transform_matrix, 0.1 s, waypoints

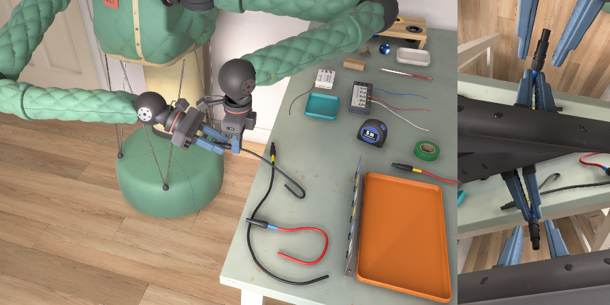R 522 493 43, -6 93 -36, 100 6 0, 33. L 520 535 45, 0 0 -100, -100 -6 0, 6. Camera 1258 792 761, -68 -26 -69, -35 94 -1
right matrix: -0.017 0.998 -0.057 0.522 0.364 0.059 0.930 0.493 0.931 -0.005 -0.364 0.043; gripper: 0.033
left matrix: 0.059 -0.998 0.000 0.520 -0.998 -0.059 0.000 0.535 0.000 0.000 -1.000 0.045; gripper: 0.006

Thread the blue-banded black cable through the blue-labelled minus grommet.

right matrix: -0.025 0.998 -0.060 0.521 0.367 0.065 0.928 0.500 0.930 0.001 -0.368 0.041; gripper: 0.032
left matrix: 0.059 -0.998 0.000 0.520 -0.998 -0.059 0.001 0.535 -0.001 0.000 -1.000 0.046; gripper: 0.000
